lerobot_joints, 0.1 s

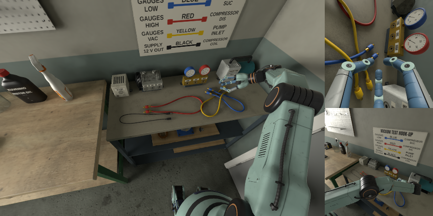R joints 28 64 46 -125 -77 126, 667 -148 90, 31 70 -64, 92 -6 39, 26, tips 0 -21 146, 18 10 147, -18 10 147. Torso joints 282. Base. Camera 45 214 672, 58 3 -82, 6 -100 0
{"j1.pos": 27.9, "j2.pos": 63.6, "j3.pos": 45.9, "j4.pos": -124.6, "j5.pos": -77.3, "j6.pos": 126.2, "grip.pos": 18, "thumb_x.pos": 0.0, "thumb_y.pos": -21.2, "thumb_z.pos": 146.4, "index_x.pos": 18.3, "index_y.pos": 10.1, "index_z.pos": 146.6, "middle_x.pos": -18.3, "middle_y.pos": 10.1, "middle_z.pos": 146.6, "t1.pos": 281.9, "forward.pos": 0.0, "left.pos": 0.0, "turn_left.pos": 0.0}

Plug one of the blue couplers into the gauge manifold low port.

{"j1.pos": 28.3, "j2.pos": 69.8, "j3.pos": 37.2, "j4.pos": -125.7, "j5.pos": -80.4, "j6.pos": 126.9, "grip.pos": 19, "thumb_x.pos": 0.0, "thumb_y.pos": -21.2, "thumb_z.pos": 146.4, "index_x.pos": 18.6, "index_y.pos": 10.2, "index_z.pos": 146.7, "middle_x.pos": -18.6, "middle_y.pos": 10.2, "middle_z.pos": 146.7, "t1.pos": 281.9, "forward.pos": 0.1, "left.pos": -0.1, "turn_left.pos": 0.0}
